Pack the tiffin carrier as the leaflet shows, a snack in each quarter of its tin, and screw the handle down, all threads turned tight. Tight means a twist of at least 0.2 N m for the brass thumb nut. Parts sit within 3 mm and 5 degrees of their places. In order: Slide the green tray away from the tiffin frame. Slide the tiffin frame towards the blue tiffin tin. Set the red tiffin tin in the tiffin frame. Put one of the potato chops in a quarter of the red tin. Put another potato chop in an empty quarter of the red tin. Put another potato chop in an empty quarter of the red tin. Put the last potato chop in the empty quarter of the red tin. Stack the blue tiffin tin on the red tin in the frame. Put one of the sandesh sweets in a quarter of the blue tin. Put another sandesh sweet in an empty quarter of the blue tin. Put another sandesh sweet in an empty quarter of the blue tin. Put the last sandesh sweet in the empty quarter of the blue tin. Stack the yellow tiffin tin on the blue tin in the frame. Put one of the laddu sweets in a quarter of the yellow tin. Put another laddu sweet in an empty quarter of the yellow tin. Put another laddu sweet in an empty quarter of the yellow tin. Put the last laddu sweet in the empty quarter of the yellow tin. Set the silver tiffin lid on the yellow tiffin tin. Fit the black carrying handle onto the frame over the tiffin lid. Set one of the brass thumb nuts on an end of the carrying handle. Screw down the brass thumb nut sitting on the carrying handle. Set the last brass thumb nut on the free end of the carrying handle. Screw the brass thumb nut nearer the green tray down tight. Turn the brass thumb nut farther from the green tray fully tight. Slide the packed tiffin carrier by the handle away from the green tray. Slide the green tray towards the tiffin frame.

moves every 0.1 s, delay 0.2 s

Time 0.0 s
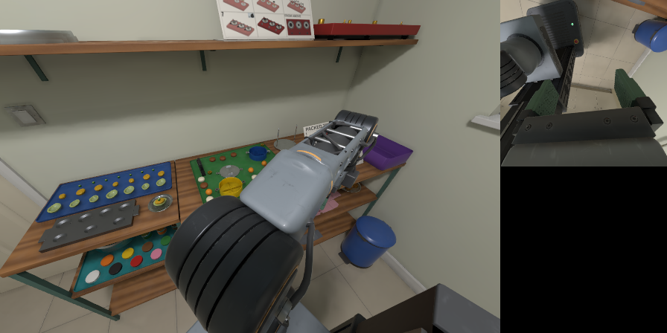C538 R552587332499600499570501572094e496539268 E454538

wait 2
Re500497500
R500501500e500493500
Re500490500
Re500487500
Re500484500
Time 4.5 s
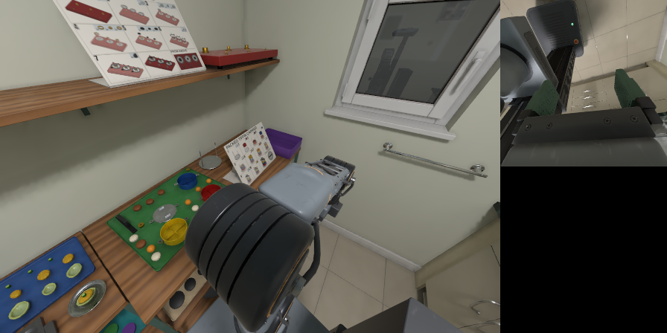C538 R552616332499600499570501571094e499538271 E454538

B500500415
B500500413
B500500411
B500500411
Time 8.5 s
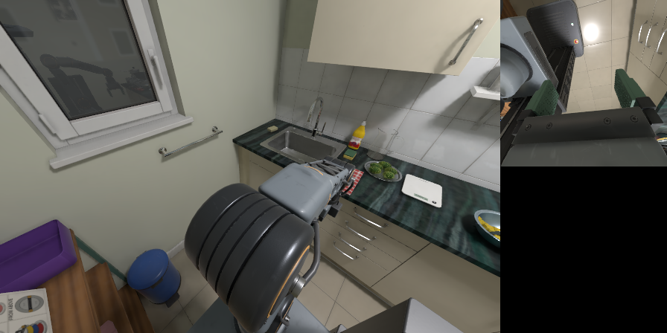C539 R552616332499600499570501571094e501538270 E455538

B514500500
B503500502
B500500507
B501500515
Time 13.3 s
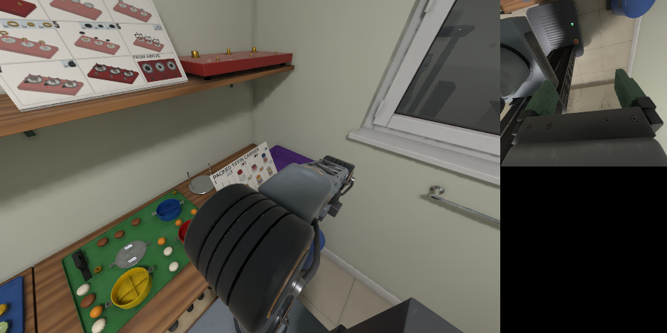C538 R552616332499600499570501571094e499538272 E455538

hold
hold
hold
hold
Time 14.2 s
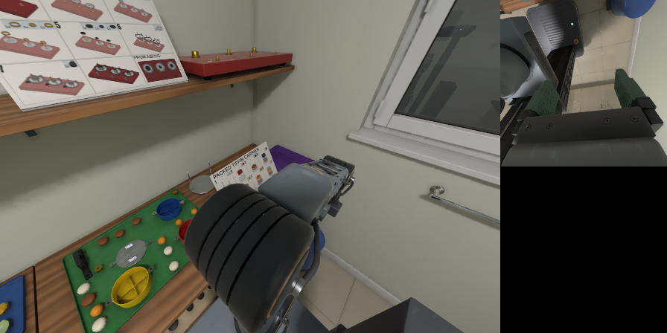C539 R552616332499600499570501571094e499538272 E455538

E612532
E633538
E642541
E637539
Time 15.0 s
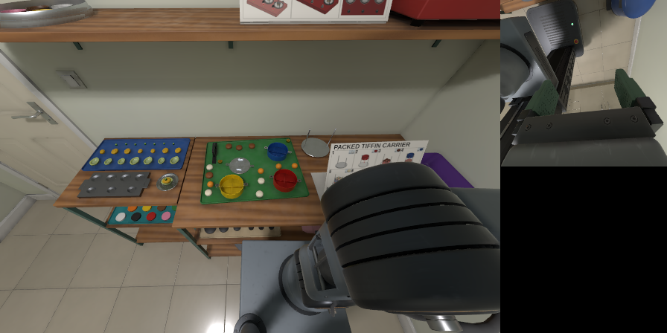C553 R611612260499600500600501493094e531534261 E504552

hold
hold
hold
hold
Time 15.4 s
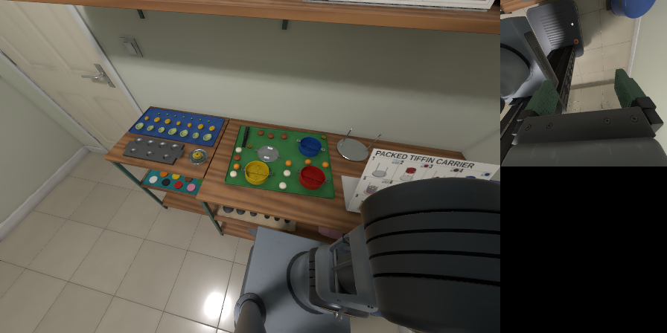C556 R614611240499600500597501475094e536533255 E514555

hold
R498503509500502500460
R496508520500505500460
R492514536500510500460
R489519549500514500500
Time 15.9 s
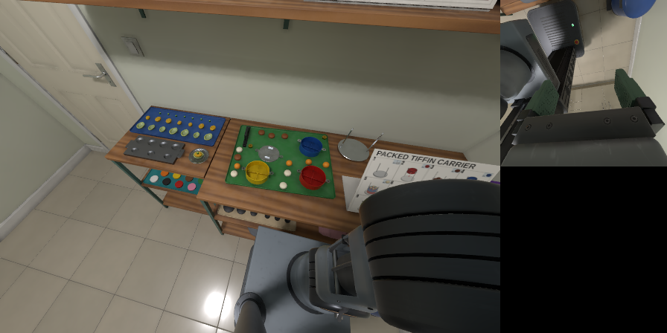C556 R614612242499600500596501473094e535533255 E514555

R486522557501516500500
R484523560501517500460
R481524560501518500460
R478525559501518500460
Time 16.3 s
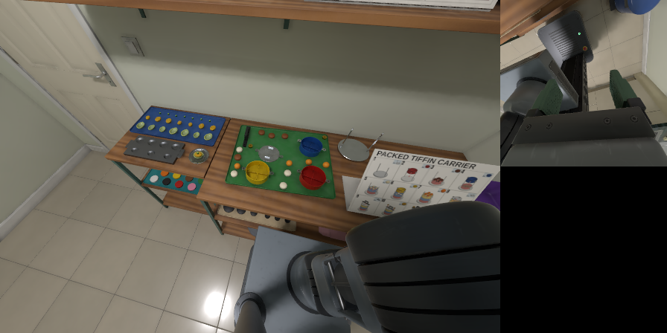C556 R608620263499600500589501454074e533533251 E514555

R475525557502518500465
R472525556502519500500
R469525554501519500500
R466526553501519500500
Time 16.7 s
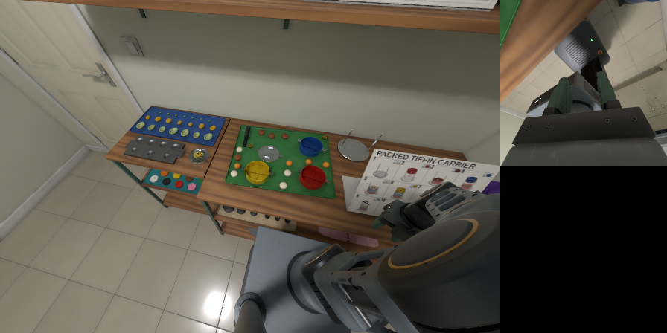C556 R598630287499600500573500432038e539532248 E514555

R463526551501519500500
R460526548502519501500
R457525545502518501500
R455525543501518501500
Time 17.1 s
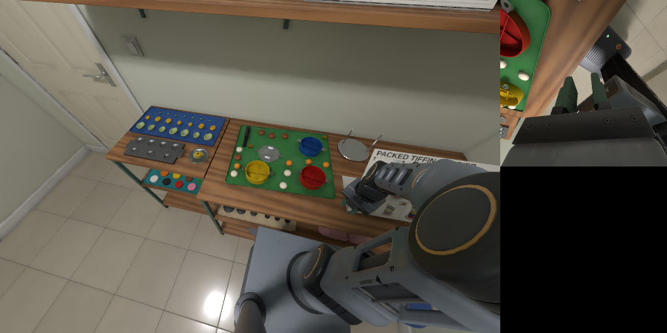C556 R583641309500600499552499414026e549532256 E514555

R452525541501519501500
R449526538501519501500
R447525535501520501500
R446524533501520501500
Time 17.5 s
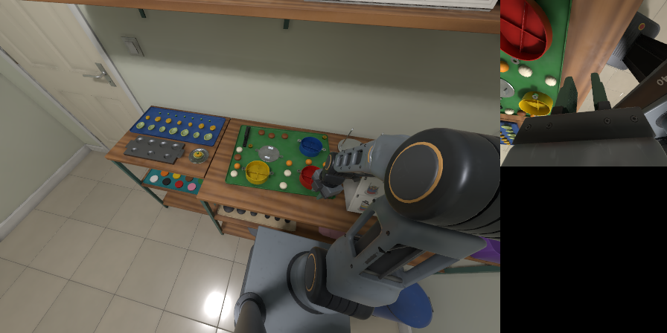C556 R564652326500600499527499404026e552535273 E514555

R445524530501518501500
R445523527501516501500
R450520523500514501500
R458517518500512501500
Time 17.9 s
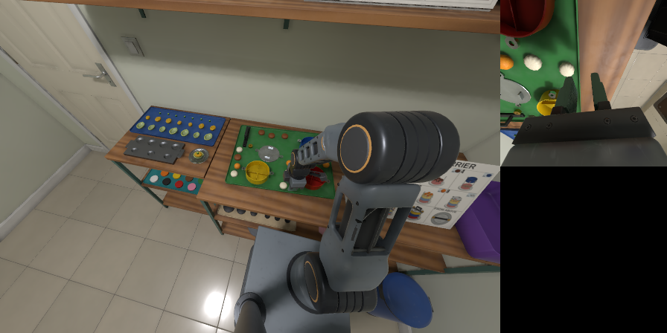C556 R541663339500600500500500400026e546541290 E514555

R470512512501508500500
R481507508501505500500
R491503504
hold
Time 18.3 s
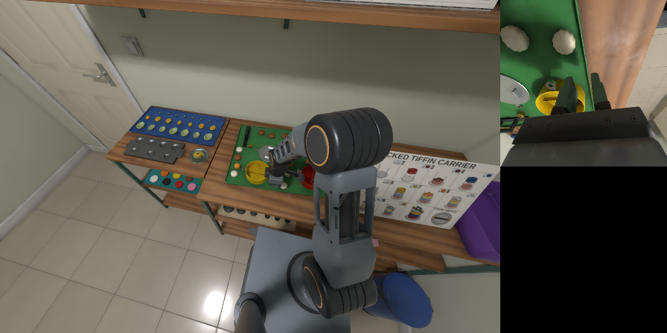C556 R525669345501600500485500401026e537548299 E514555

hold
hold
hold
R500508498
R499517496
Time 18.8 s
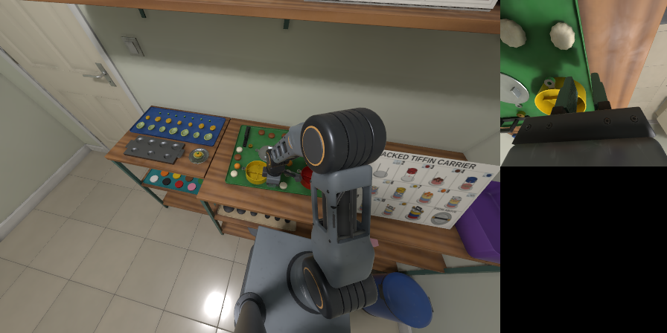C556 R524670346500600500483500401026e535549300 E514555

R499524495
R499525496
R499522498
R500516500
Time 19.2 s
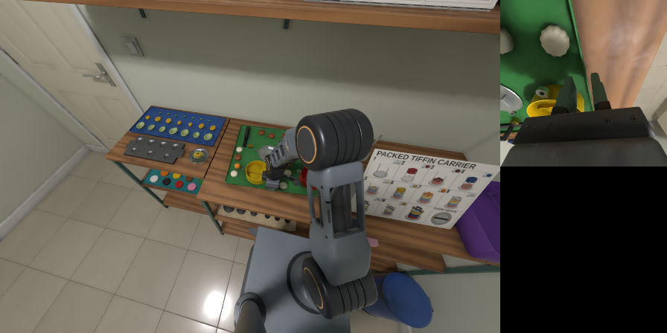C556 R523677344500600500483500401026e534552303 E514555

R500509500
hold
hold
R500499500500500501474
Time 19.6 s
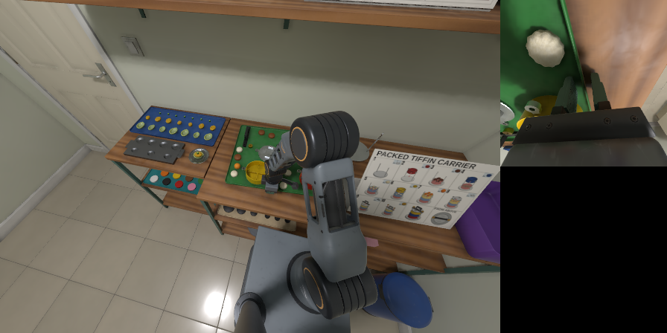C556 R523683344500600500483500401026e533556308 E514555

hold
R500500500500500500500
R500500500
hold
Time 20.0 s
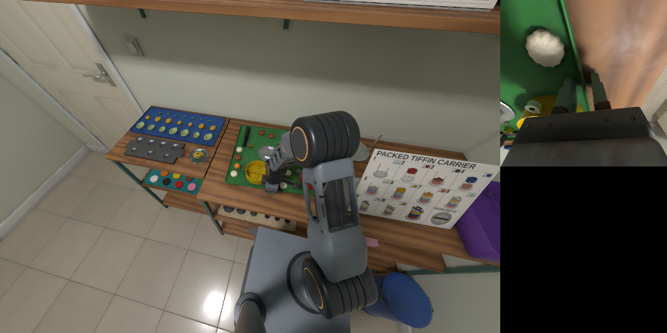C556 R523683344500600500483500401026e533556308 E514555

hold
hold
hold
hold
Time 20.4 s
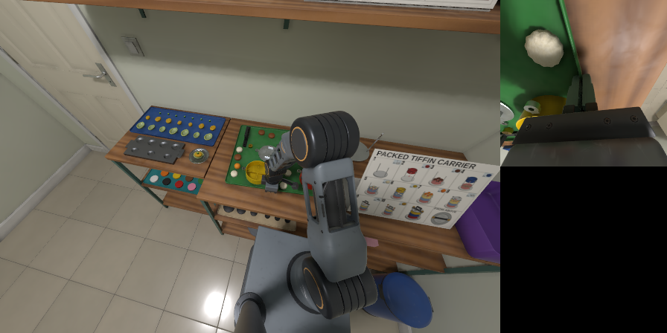C556 R523683344500600500484500401003e533556308 E514555

hold
R497500498
R493500493
R487500485
R482500477
R480500474
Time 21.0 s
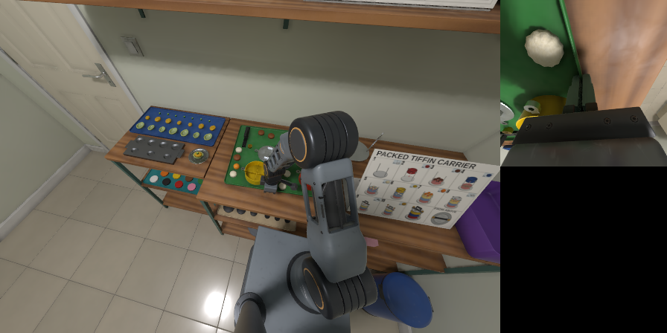C556 R521683342500600500483500401003e532556307 E514555

R480500474
R480500474
R479500474
R479500474
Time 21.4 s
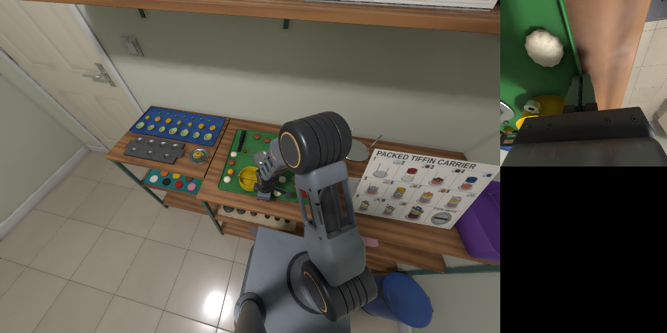C556 R514683333500600500482500402003e527554304 E514555

R480500474
R480500474
R480500474
R479500475
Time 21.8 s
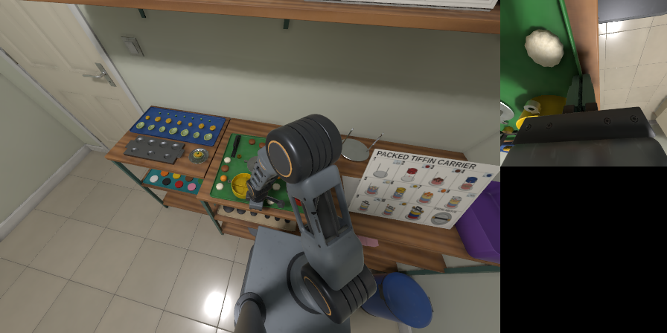C556 R506683322500600500482500402002e521552299 E514555

R480500475
R482500476
R484500479
R488500484
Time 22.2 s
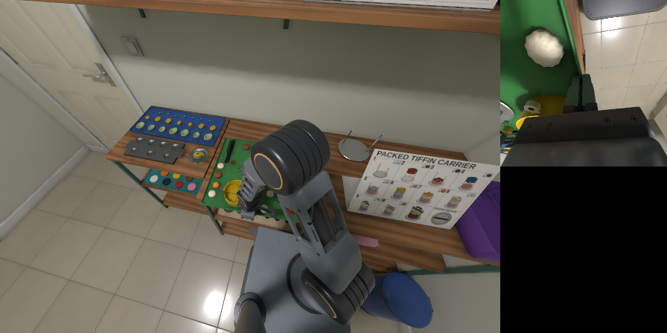C556 R497683313500600501481501402002e515552294 E514555

R492500489
hold
hold
hold
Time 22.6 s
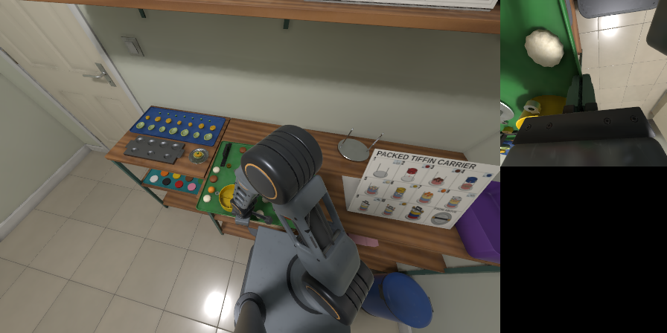C556 R493683308500600501482501402002e511551290 E514555

R500500500500500500500
hold
hold
hold
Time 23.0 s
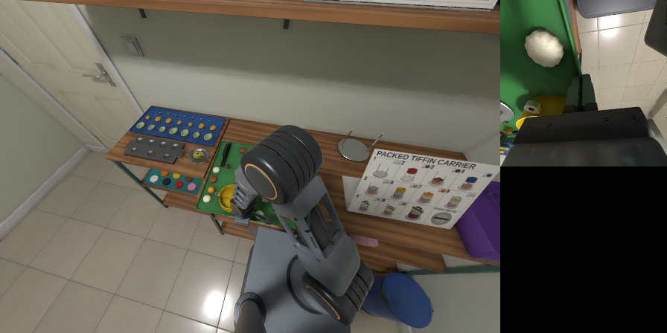C556 R493683308500600500482500402002e511551290 E514555

hold
hold
hold
hold
R500500500500500500523
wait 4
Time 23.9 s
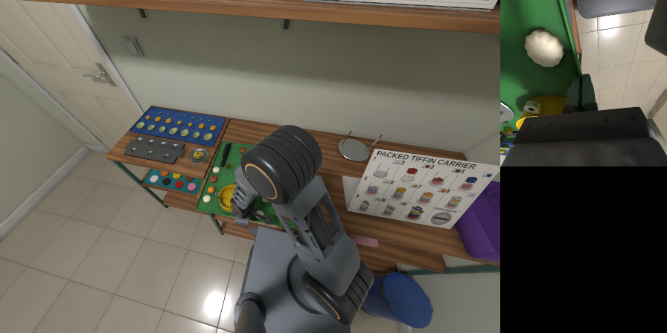C556 R493683308500600500481500402002e511551290 E514555

hold
hold
hold
hold
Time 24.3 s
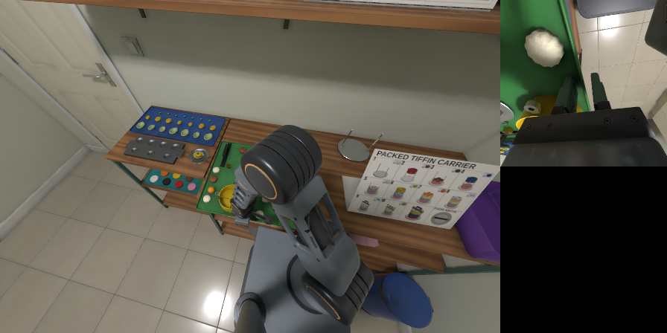C556 R493683308500600500481500402025e511551290 E514555

R500494499500499500500
R500484499500498500500
R505472503500500500500
R515464509501504500510
R527465518502506500500
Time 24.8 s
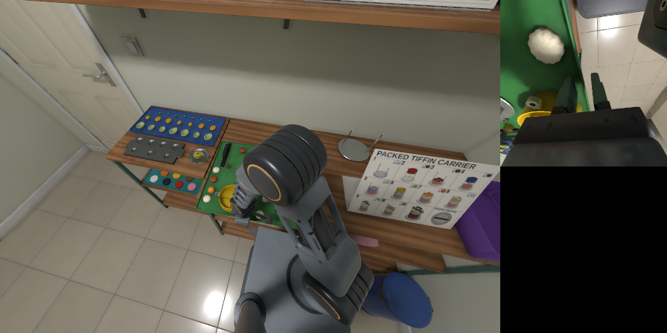C556 R493680307500600500483500401025e513549288 E514555

R538474526502506500500
R540484528502507500500
R534490524502509501500
R534492524503512502500
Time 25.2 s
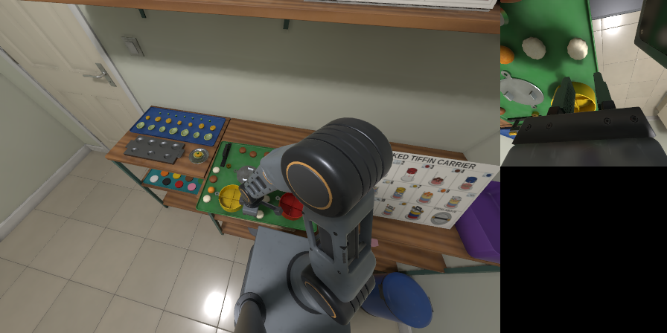C556 R503666315499600502476502403036e526540282 E514555

R542492530504516503500
R550491536505518504500
R555490539505517503500
R556490540505516503500
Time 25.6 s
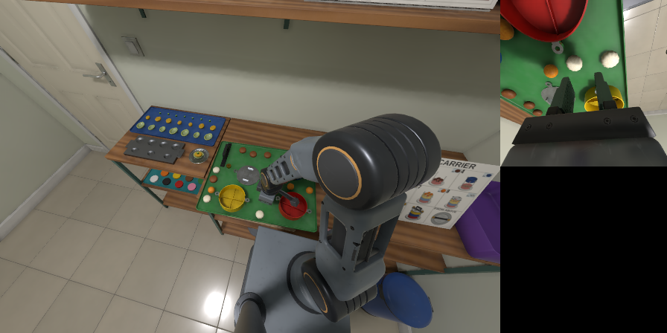C556 R519662326497600507459505409035e536538283 E514555

R557490540504516503500
R557490540504517503500
R557490540505517503500
R557490540505516503500
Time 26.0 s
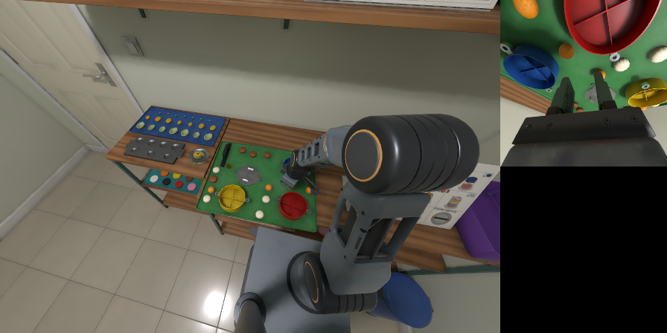C556 R542658343493599514438507422035e547539286 E514555

R557489540504516503500
R557489540504516503500
R557490540505517503500
R557490540505517503500
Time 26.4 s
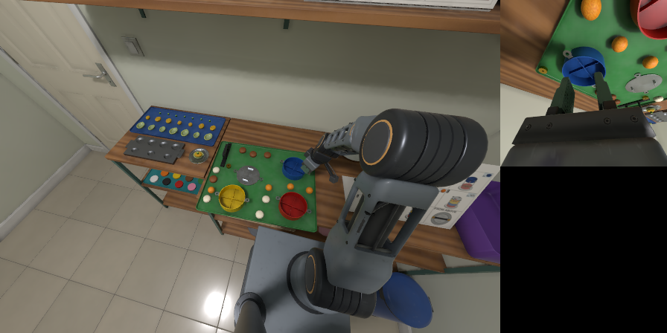C556 R566653360493597522421508439035e556543291 E514555

R556489541505516503500
R556489541504516503500
R557490540504517503500
R557490540505517503500
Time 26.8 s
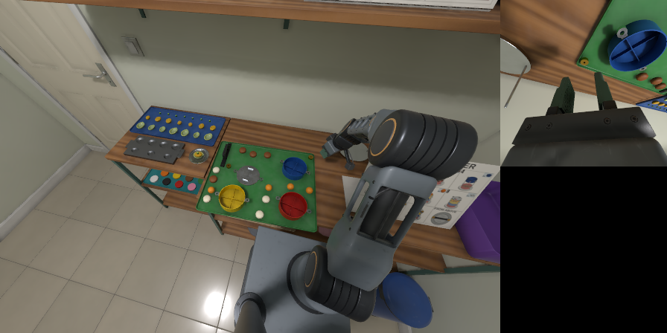C556 R589649377494595530408506460035e566550299 E514555

R557490540505516503500
R552490537505515503500
R546492533504513503500
R534494525503510502500
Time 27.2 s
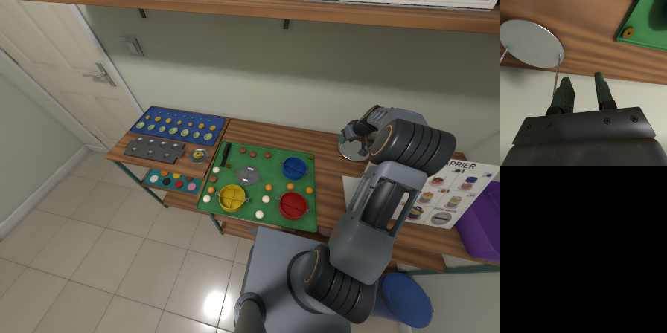C556 R613644394497593536401503484035e578562307 E514555

R522497517502507501500
R511499509
R504500504501501500500
hold
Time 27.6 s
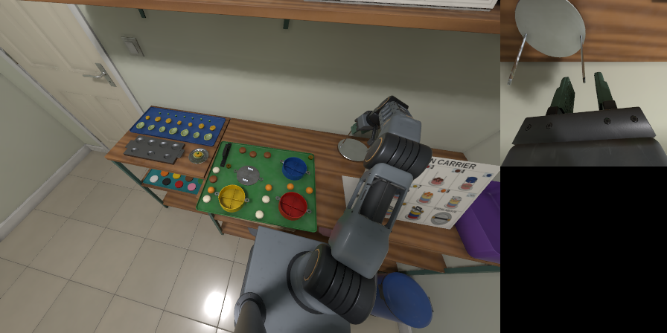C556 R628641404499592540400500499035e585578313 E514555

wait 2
R500500500
hold
R500501500500501500500
R499503503501504500500
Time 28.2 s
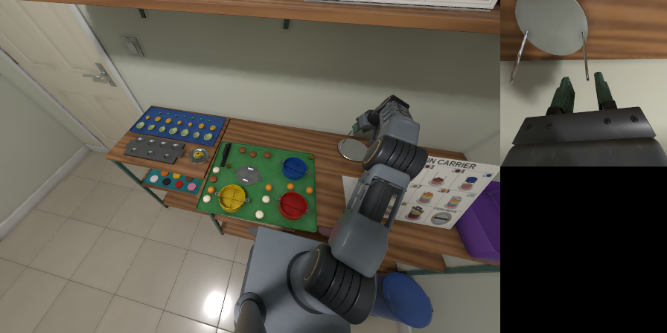C556 R630641405500591541400500500035e586579314 E514555

R498506506502506500500
R497509508503509500500
R497512509504510500500
R498514510503508500500
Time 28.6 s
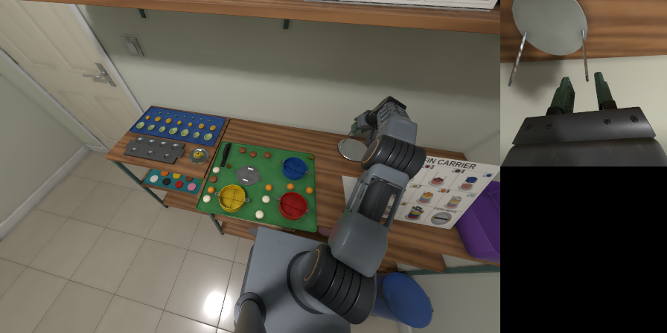C556 R629643407502591542400500506035e585579314 E514555

R500516510
R501520511
R502521511
R501518509
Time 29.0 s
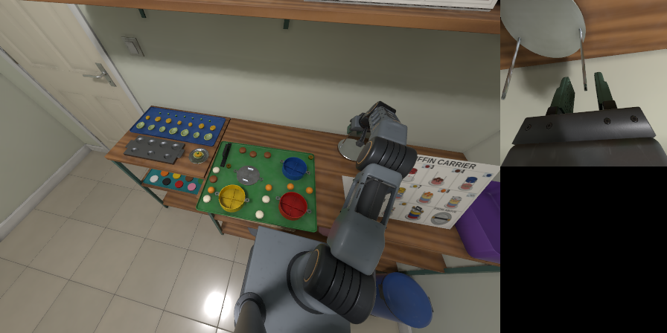C556 R628649411506589545401499515035e584583316 E514555

R501513507
R501507504
hold
hold
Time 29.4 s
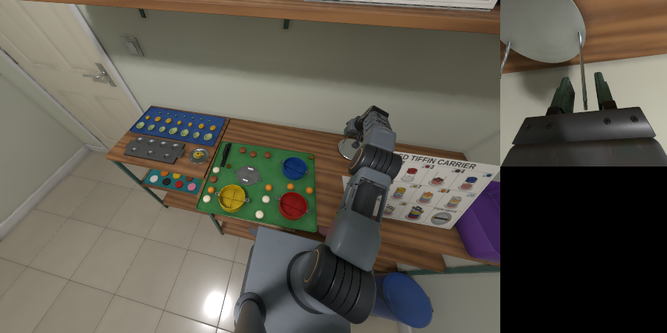C556 R629656414506589545401500515035e585593319 E514555

R500499499500501499464
R500500500
R500500500500500500500
R500501500
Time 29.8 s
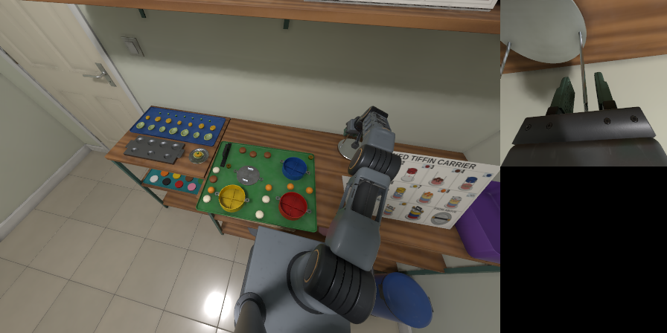C556 R629657414507589545401500516035e585594319 E514555

hold
hold
hold
hold
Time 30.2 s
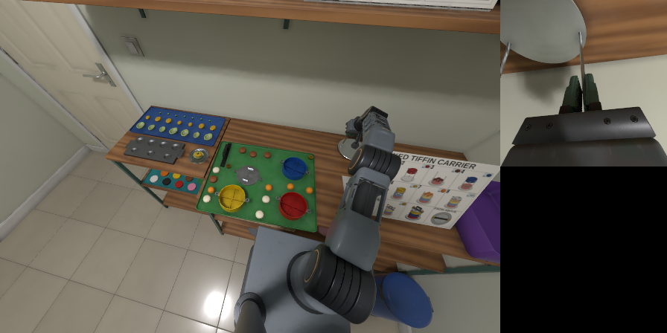C556 R629657415507589545401500515006e585594320 E514555

hold
hold
R498500497
R493500493
R485500486
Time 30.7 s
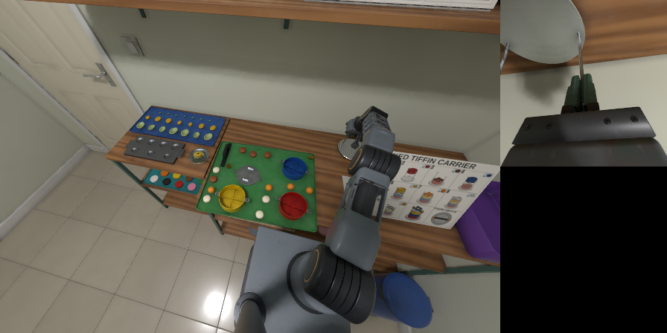C556 R629657415506589545401499515006e585594320 E514555

R479500480
R476501476
R476500476
R474501476
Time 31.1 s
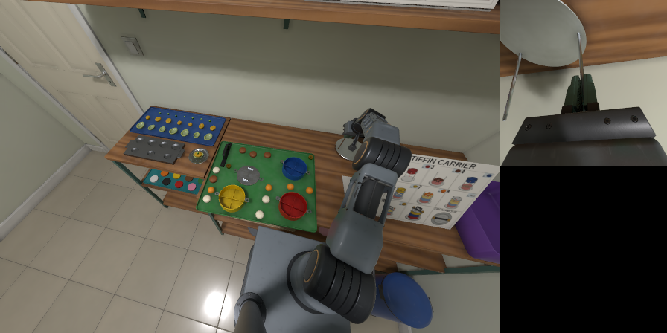C556 R623657410506589545401499515006e582582317 E514555

R474501476
R475501477
R473501476
R473501475
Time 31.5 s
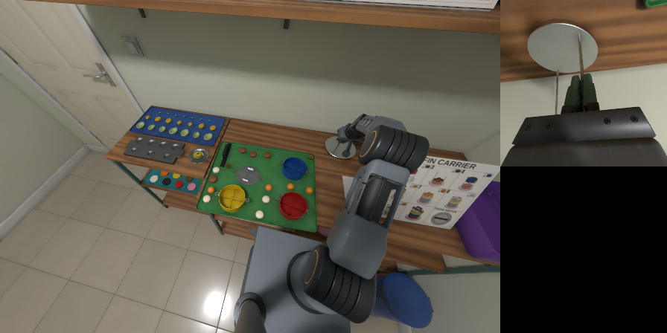C556 R613657401507589545401500516006e577569312 E514555

R474501476
R474501479
R477501482
R483501487
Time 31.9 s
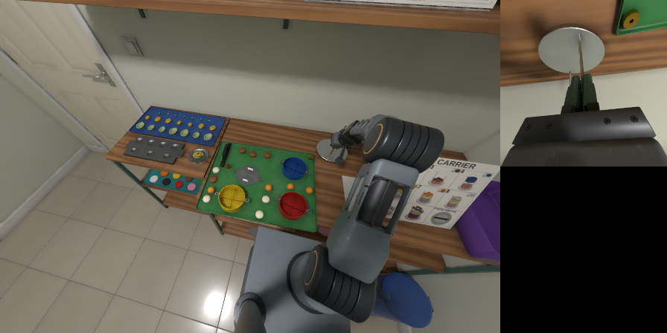C556 R603657392507589545401500516006e572560307 E514555

R489501491499499500500
hold
R496501497
hold
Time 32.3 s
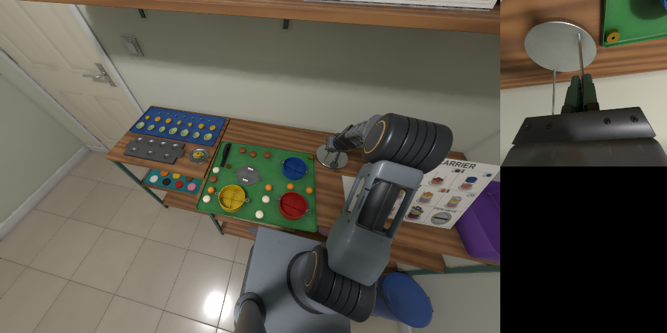C556 R597657387507589546401499516006e569556305 E514555

R498501498
hold
hold
R500500500500500500500
hold
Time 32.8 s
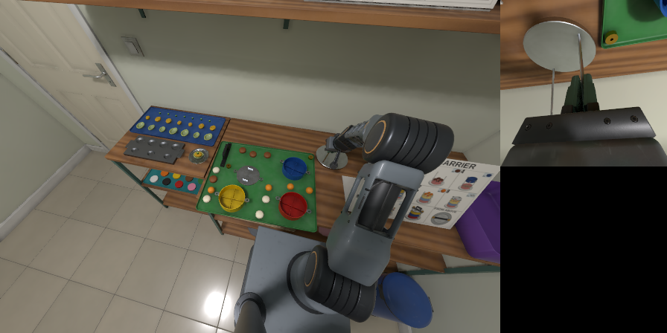C556 R597657386507589545401499516006e569555304 E514555

hold
hold
R499500500500500500524
hold
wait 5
